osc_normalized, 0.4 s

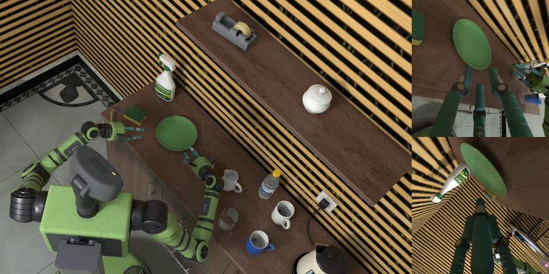R 500 -346 111, 82 45 -36, -38 -6 -92, 30. L 565 -108 125, 35 -83 -43, 4 -44 90, 30. Camera -507 -202 1868, 53 -10 -84, 4 -99 14

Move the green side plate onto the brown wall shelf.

[0.116, 0.030, -0.270, -0.109, -0.037, 0.004, 0.41, 0.094, -0.218, -0.318, -0.096, 0.094, 0.098, 0.41]
